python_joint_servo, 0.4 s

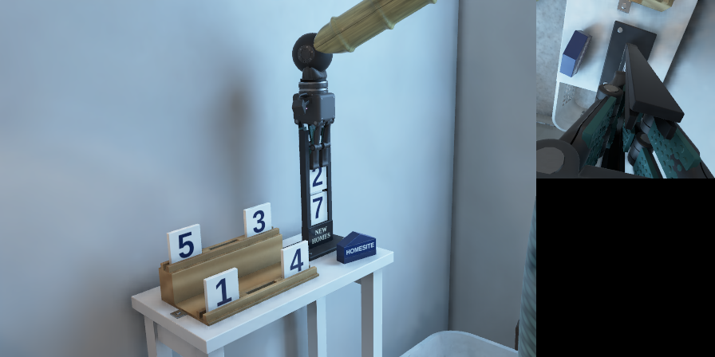R joints 153 33 9 97 -38 -62 113, 735 -421 202, 0 1 -100, 98 -17 0, 7. Torso joints 479. Camera 80 596 459, 60 -77 -24, -80 -60 -5
arm.servo_j([2.665, 0.575, 0.158, 1.699, -0.663, -1.083, 1.971])
arm.gripper.move(0.007)
torso.move(0.479)

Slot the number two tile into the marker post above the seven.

arm.servo_j([2.659, 0.578, 0.156, 1.707, -0.667, -1.068, 1.975])
arm.gripper.move(0.000)
